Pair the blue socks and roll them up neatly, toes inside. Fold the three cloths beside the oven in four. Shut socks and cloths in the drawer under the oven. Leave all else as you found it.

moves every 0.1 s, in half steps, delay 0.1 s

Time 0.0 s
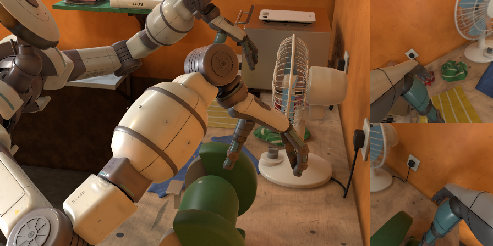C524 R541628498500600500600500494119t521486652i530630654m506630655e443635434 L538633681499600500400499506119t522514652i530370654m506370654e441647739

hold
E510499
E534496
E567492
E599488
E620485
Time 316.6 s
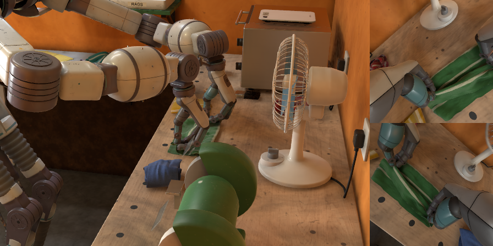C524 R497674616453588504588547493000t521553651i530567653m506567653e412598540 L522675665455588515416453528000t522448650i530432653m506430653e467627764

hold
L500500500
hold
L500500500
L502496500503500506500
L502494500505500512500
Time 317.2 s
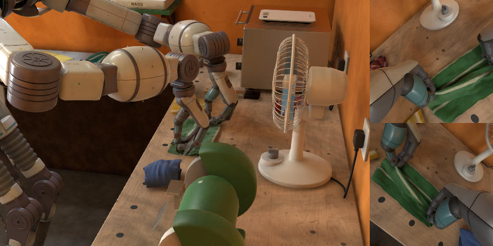C524 R497674616453588504588547493000t521553651i530567653m506567653e412598540 L522675665455588515417453528000t522448650i530432653m506430653e468627763

L502490498506500518500
L502488500508500521500
L500488502508500525500
L496490502510500527500
L492492503511500529500e515478459
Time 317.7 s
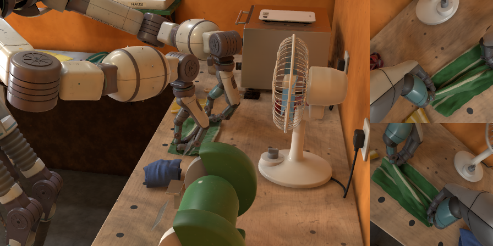C524 R497674616453588504588547493000t521553651i530567653m506567653e412598540 L521672665439577520428436525000t522448650i530431653m506430653e471623754

L488496505510500527500e515472467
L486498505508500517500e509476489
L485500507e505486508
L485500509e500496518
L487500507
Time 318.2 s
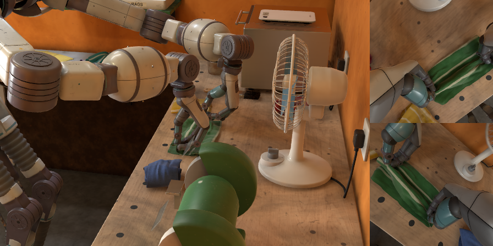C524 R497674616453588504588547493000t521553651i530567653m506567653e412598540 L517671667427564525439423520000t522448650i530431653m506430653e473619752

L488502503
L490502501
hold
hold
L500500502
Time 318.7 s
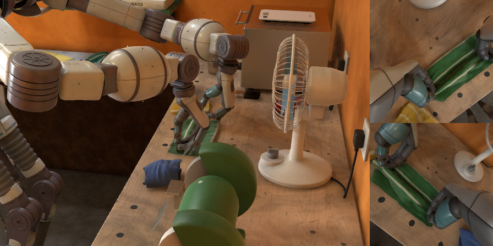C524 R497674616453588504588547493000t521553651i530567653m506567653e412598540 L515671668428564525439424521000t522448650i530431653m506430653e473620753

hold
hold
hold
L500494500e504490502
L502488500e506480503
L502482500e508476503
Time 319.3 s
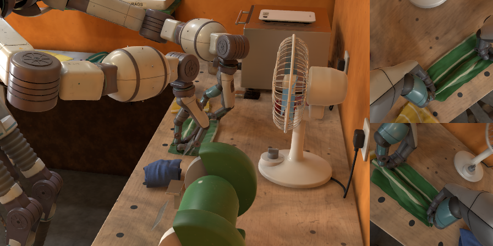C524 R497674616453588504588547493000t521553651i530567653m506567653e412598540 L515670668428564525439423521000t522448650i530431653m506430653e473618754

L502480498e508476503
L502482498e506482501
L502486500
L500492500
hold
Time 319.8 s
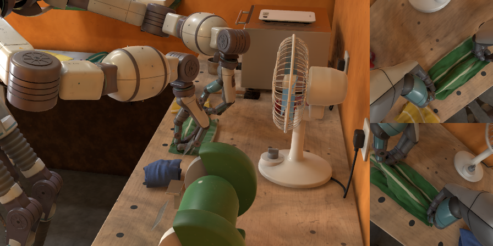C524 R497674616453588504588547493000t521553651i530567653m506567653e412598540 L515666668428564525439424520000t522448650i530431653m506430653e475614755

L500498500
hold
hold
hold
hold
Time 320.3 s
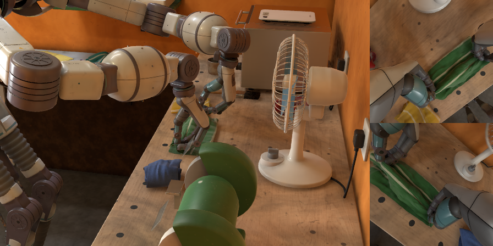C524 R497674616453588504588547493000t521553651i530567653m506567653e412598540 L515665668428564525439424521000t522448650i530431653m506430653e475614754

hold
R498500500498500496500 L500504500497500494500
R496500500499500494500 L498508500495500488500
R492500503499500492500 L496510500493500485500
R492502503499500490500 L498510500492500481500
R492504503499500488500 L498514500492500475500
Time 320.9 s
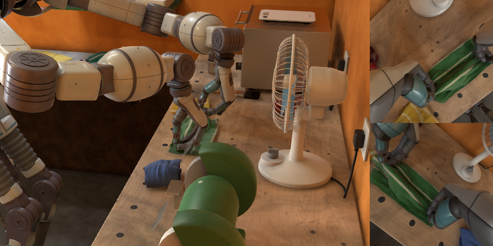C524 R496675617459591503591542493000t521553651i530567653m506567653e410598539 L515668667436573522431432524000t522448650i530431653m506430653e473615760

R492504501499500488500 L498516500492500473500
R490504501499500488500 L500518500490500473500
R492504503499500486500e483498487 L502516498489500471500
R494506503499502486500 L502516498489500471500e485510541
R494504503499500488500 L504514498490500473500e485508537
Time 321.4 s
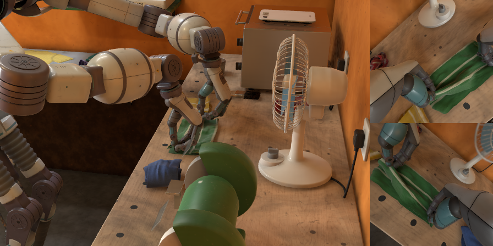C524 R494676617470595502595530492000t521553651i530567653m506567653e405598536 L516673667458589515415455529000t522448650i530432653m506430653e469619771

R494504503499500488500 L506510496490500475500e487510531
R494506501499500490500 L504512496492500479500e486512525
R496506500499500492500 L504512498492500483500
R500502500499500492500 L506506499495500486500
L502506500497500492500
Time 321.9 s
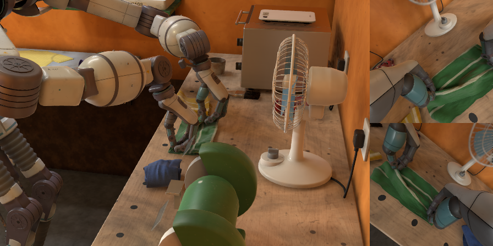C524 R494677617479598502597521492000t521553651i530567653m506567653e402599534 L519676666476597508409474531000t522448650i530432653m506430653e466621778

hold
hold
hold
L494500503500498498500
L490500505500496498500
L487502507498494498500
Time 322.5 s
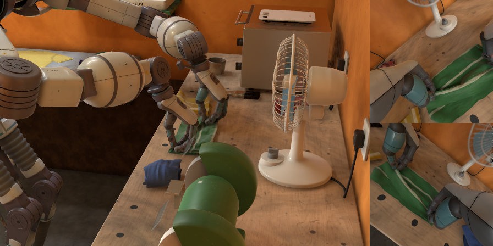C524 R494677617479598502597521492000t521554651i530567653m506567653e402600534 L518676666478597508408476531000t522448650i530432653m506430653e465622779

L485502507498492496500
L485502507500492496500
L488500505500494498500
L494500503
hold
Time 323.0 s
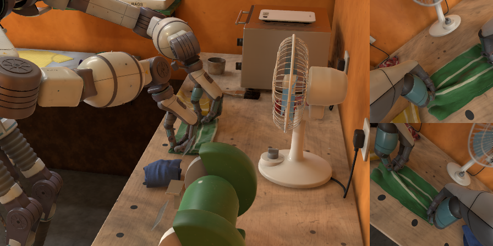C524 R494677617479598502597521492000t521554651i530567653m506567653e402600534 L515677667480598505405479525000t522448650i530432653m506430653e463624781

hold
Rt501503499
Rt501499500i499499500m500501500
Rt500492502i500505501m500506501 Lt501498500i500502500
Rt500490502i500507501m500507501 Lt500503502i500499501m500498501
Ri500507501 Lt500508502i500496501m500497501
